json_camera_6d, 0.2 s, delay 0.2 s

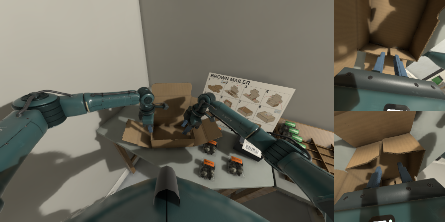R 95 97 614, -38 70 61, 3 67 -74, 45. L -86 91 602, 2 73 68, 4 68 -73, 26. Base. Head 0 43. Camera 560, 0 -73 -68
{"right": {"position": [0.095, 0.097, 0.614], "rotation": [0.926, 0.262, 0.274, 0.031, 0.669, -0.743], "gripper": 0.045}, "left": {"position": [-0.086, 0.091, 0.602], "rotation": [0.999, -0.035, 0.016, 0.035, 0.679, -0.733], "gripper": 0.026}, "base": [0.000, 0.000, 0.000], "head": [-0.001, 0.750]}

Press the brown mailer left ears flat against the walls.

{"right": {"position": [0.095, 0.130, 0.648], "rotation": [0.926, 0.261, 0.275, 0.030, 0.673, -0.739], "gripper": 0.045}, "left": {"position": [-0.087, 0.093, 0.604], "rotation": [0.999, -0.033, 0.016, 0.035, 0.678, -0.734], "gripper": 0.026}, "base": [0.000, 0.000, 0.000], "head": [-0.001, 0.749]}
